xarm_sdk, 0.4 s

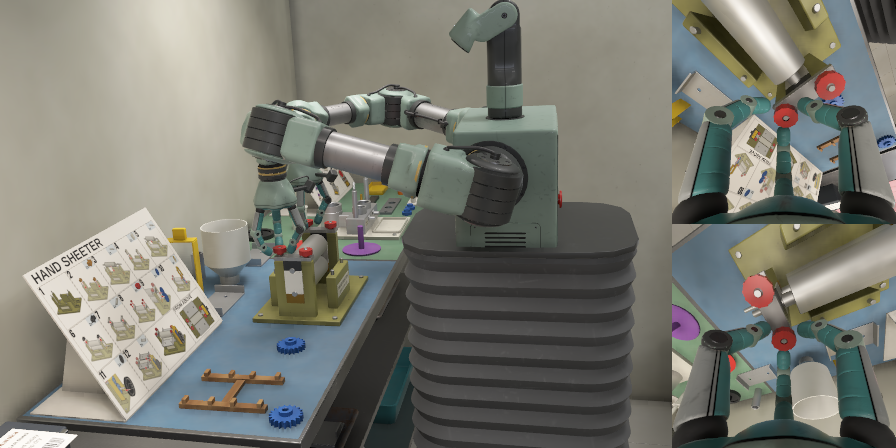R 503 -255 169, -1 2 -100, 81 59 0, 36, tips 0 -26 147, 22 13 146, -23 13 147. L 504 -58 169, 0 0 -100, -99 15 0, 37, tips 0 26 146, 23 -13 146, -23 -14 146. Base. Camera -51 1418 669, 27 -92 -28, -96 -26 -7
right.set_servo_cartesian([503.4, -255.4, 169.2, 179.8, -0.9, 125.9])
right.set_gripper_position(215)
right.move_thumb(0.0, -26.0, 146.8)
right.move_index(22.3, 13.2, 146.2)
right.move_middle(-22.7, 12.6, 146.6)
left.set_servo_cartesian([504.1, -57.9, 169.5, 179.8, 0.2, -98.9])
left.set_gripper_position(219)
left.move_thumb(0.0, 26.2, 146.4)
left.move_index(22.6, -13.0, 146.1)
left.move_middle(-22.8, -13.9, 146.1)
base.move(0.0, 0.0, 0.0)

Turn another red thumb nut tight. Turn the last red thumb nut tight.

right.set_servo_cartesian([503.7, -256.1, 168.7, 179.7, -0.5, 181.5])
right.move_thumb(0.0, -26.0, 147.0)
right.move_index(22.4, 13.3, 146.1)
right.move_middle(-22.3, 12.5, 146.7)
left.set_servo_cartesian([506.7, -55.5, 169.1, 179.8, -0.1, -43.5])
left.set_gripper_position(220)
left.move_thumb(0.0, 25.9, 146.3)
left.move_index(23.5, -12.9, 145.9)
left.move_middle(-22.7, -13.7, 146.0)
base.move(0.0, 0.2, 0.0)
